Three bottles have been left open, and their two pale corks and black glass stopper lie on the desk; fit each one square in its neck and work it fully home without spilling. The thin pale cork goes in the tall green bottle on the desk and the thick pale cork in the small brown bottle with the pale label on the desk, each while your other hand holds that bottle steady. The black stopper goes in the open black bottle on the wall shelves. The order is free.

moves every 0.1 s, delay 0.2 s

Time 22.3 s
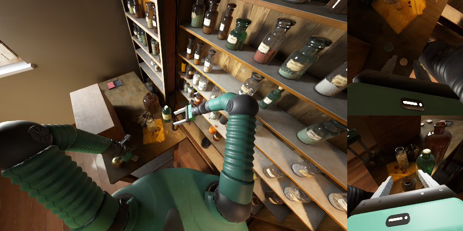C556 R505681363419559503504500600083e562580310 L437698303514598514571500429054e424557269

L500500498
hold
hold
hold
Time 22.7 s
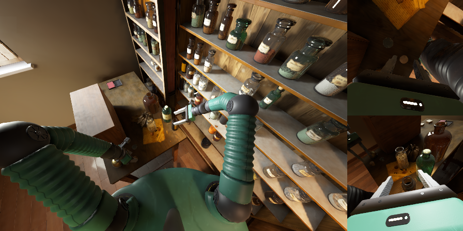C556 R505681363419559503504500600083e562580310 L435702300514598514572500430054e421559270

hold
hold
L501499500
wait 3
R499506499 L501503500
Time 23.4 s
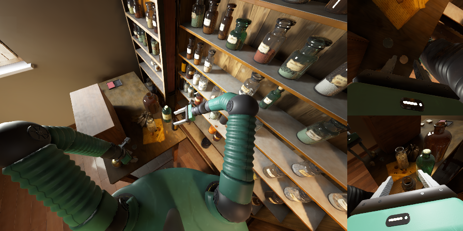C556 R505681363419559503504500600083e562580310 L435702300513598514572500430054e421560270

R497515500 L500508500
R493528501 L500515500
R491538502 L499518500500501500500
R492539501 L500517499
